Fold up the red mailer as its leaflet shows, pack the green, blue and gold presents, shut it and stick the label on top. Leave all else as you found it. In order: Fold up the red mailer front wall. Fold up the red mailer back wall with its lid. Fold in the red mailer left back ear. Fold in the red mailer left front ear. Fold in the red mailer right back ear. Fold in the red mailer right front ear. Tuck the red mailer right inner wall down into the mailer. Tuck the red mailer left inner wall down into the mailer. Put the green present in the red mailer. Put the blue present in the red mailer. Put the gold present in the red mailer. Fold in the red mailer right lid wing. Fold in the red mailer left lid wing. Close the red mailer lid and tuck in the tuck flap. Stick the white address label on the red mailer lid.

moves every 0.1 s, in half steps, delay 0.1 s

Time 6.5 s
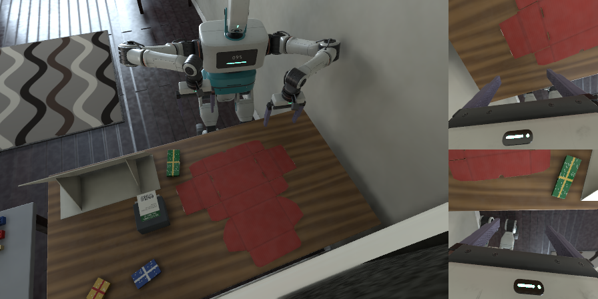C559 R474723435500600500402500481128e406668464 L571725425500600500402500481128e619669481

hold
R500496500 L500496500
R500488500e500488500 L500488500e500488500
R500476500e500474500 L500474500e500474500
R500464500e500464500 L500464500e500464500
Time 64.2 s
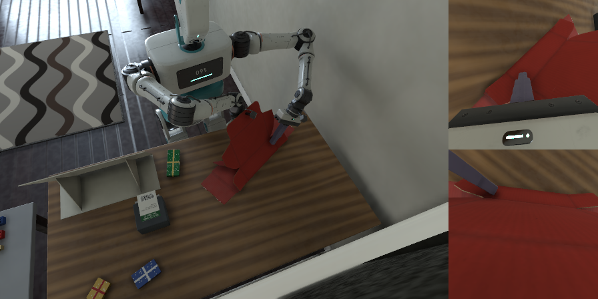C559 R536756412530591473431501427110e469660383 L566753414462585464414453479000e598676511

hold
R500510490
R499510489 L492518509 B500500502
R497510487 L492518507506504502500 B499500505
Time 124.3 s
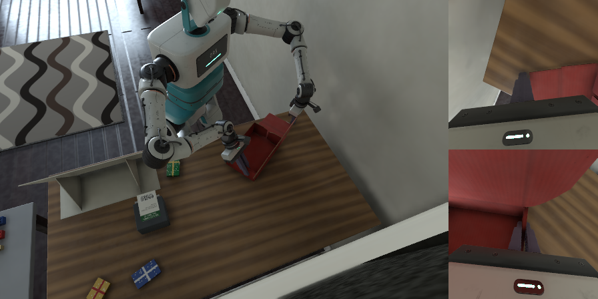C559 R535753373544584469442500419009e452669347 L601762455508599512443514419000e584672518

L492504488
L489502486
L490496487492500504500
L493486492487500507500
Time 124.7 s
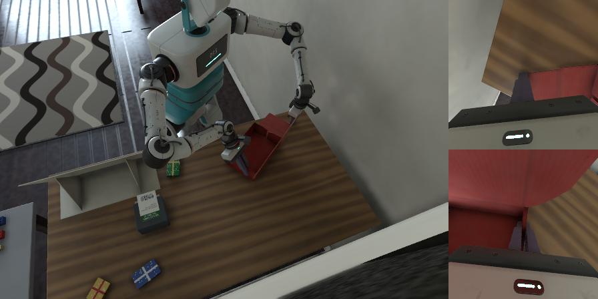C559 R535753373544584468442500419009e452669347 L600763454509599512443515419000e584672516

L494476495480500512500
L493470492473500514500
L492468491465500518500
L490468487461500520500
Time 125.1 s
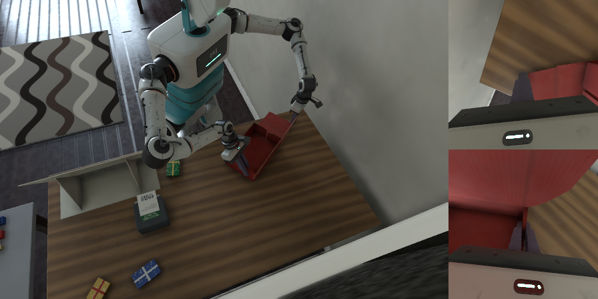C559 R534753372544584468442500419009e452669347 L600758454502600499442500418000e584671526

L489468486460500521500
L485466483459498519500
L487464484460496514500e485502563
L487460481463494511500
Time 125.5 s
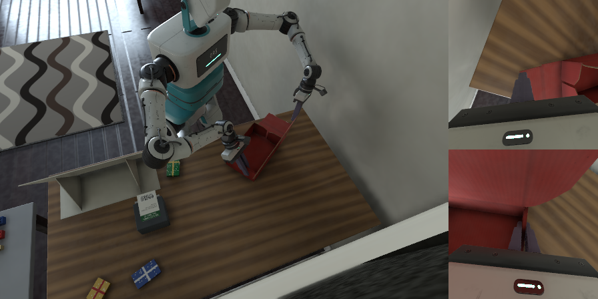C559 R535753372544584468442500418009e452669347 L598752451489594469445468423000e582673542

L482456475468492508500
L477454468472492503500
L473452463478490495500
L470454460486490489500
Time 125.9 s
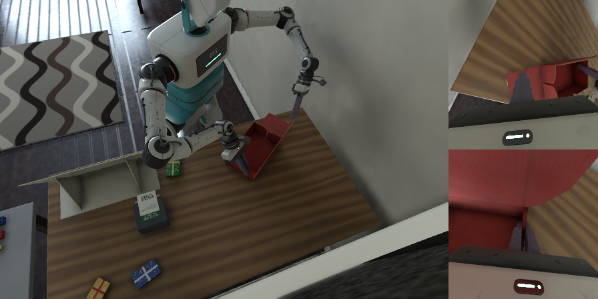C559 R535753373544584469442500419009e452669347 L594742446487583446451447431000e578673552

L466458457497490482500
L464464453503490477500
L462468449503490474500
L459474446503490474500
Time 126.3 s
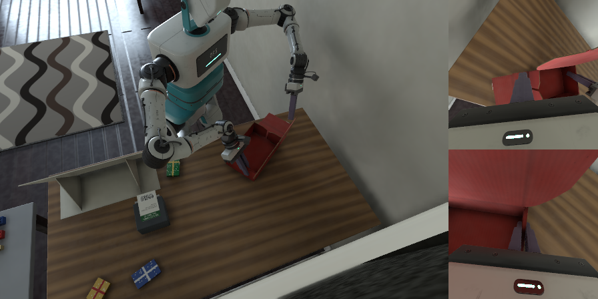C559 R535753373544584469442500419009e452669347 L587733436502581442449451429000e579670550

L458484443499490476500e518494424
L462496446498490477540
L474518466494490479540
L487534484489490481540
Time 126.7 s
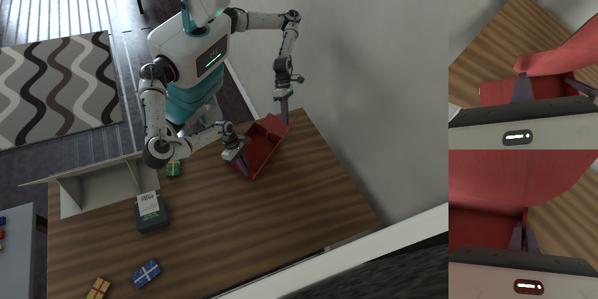C559 R535753373544584469442500419009e452669347 L578729424522580444446462425000e584669534

L495528496492494488540
L498510499495498496540
L503502500498500499532
hold
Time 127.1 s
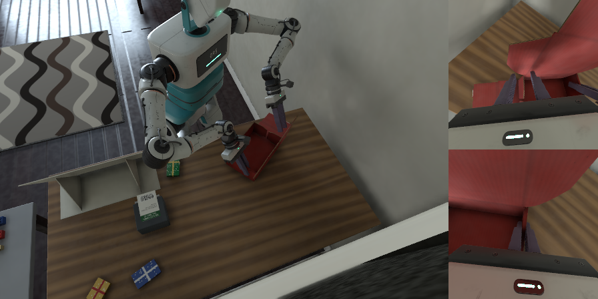C559 R535753373544584469442500419009e452669347 L576734422532574441446463424048e583675530

L502500501
hold
hold
hold
L513508538521502506460
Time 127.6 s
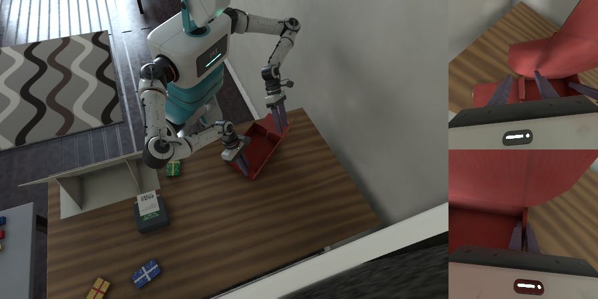C559 R535753373544584469442500419009e452669347 L576734422532574441446463424061e583675531

L525516580542504511460
L529518595548504513460e502450523
L530522594548504513500
L540530584550504515460
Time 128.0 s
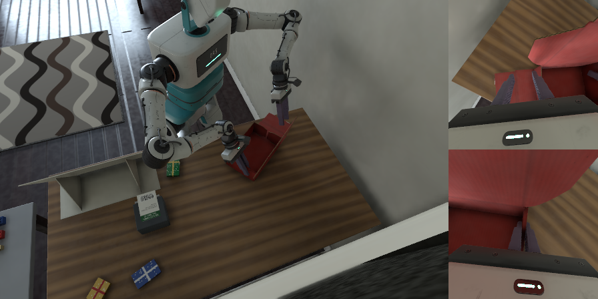C559 R535753373544584469442500418009e452669347 L581737438524590463447480418038e584668535

L550540571550504515472
L561552552550504515500
L566562536547504512500
L561570523535504508500
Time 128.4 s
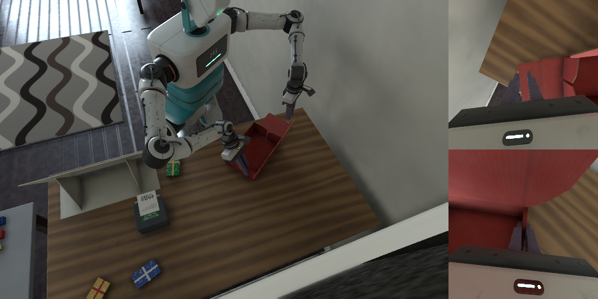C559 R535753373544584469442500419009e452669347 L593747452511599498445504417021e584666530

L549570516520502504500
L528562510e497522475
L510548503501500498500
L501526498
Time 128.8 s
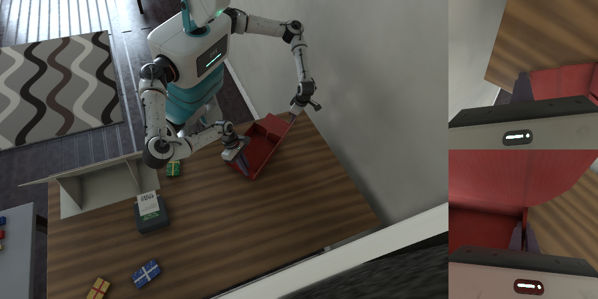C559 R535753373544584469442500419009e452669347 L601761456507599511443513419000e584671519

hold
hold
R500502497501500498500 L501504498495500503500
R500502497505500497500 L501504498491500505500
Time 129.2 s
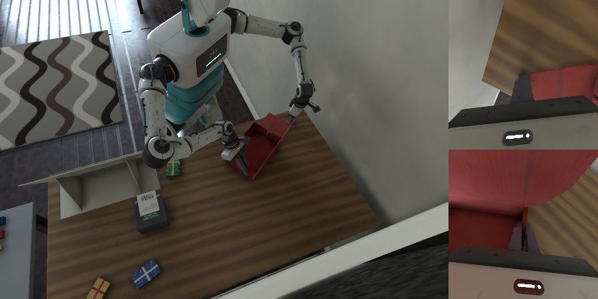C559 R535753373545584469442500419009e452669347 L601763456508599511443513419000e584672518

R500502497505500497500 L503504500489500507500
R500502497505500497500 L503504500489500507500
L503502500493500505500
L503502500
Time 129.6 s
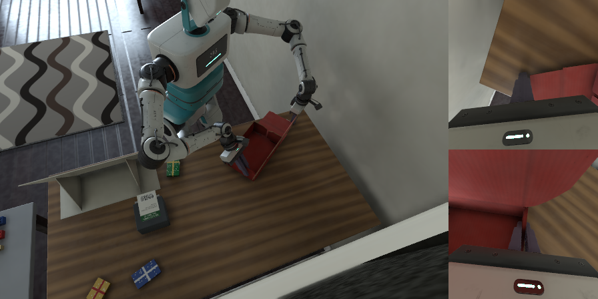C559 R534753372547584472442505418009e449669347 L601763456502600503442504418000e584673523

hold
hold
L500502497487500507500
L497500495473500517500
L493498492470498522500
